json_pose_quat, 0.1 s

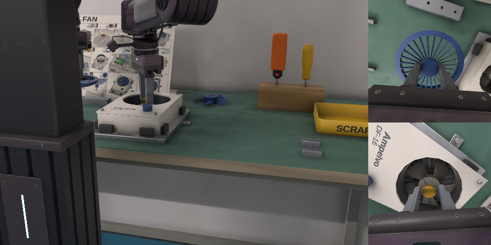R 325 -42 66, -1 0 -100, 79 61 0, 37. L 324 178 118, 0 0 -100, 18 -98 0, 37. Base. Camera -676 -403 337, 92 24 -31, 25 -97 0
{"right": {"position": [0.325, -0.042, 0.066], "rotation": [0.002, -0.440, -0.898, 0.001], "gripper": 0.037}, "left": {"position": [0.324, 0.178, 0.118], "rotation": [0.001, 0.996, 0.091, 0.000], "gripper": 0.037}, "base": [0.000, 0.000, 0.000]}

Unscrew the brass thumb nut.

{"right": {"position": [0.326, -0.042, 0.066], "rotation": [-0.003, -0.638, -0.770, 0.002]}, "left": {"position": [0.324, 0.177, 0.118], "gripper": 0.027}}
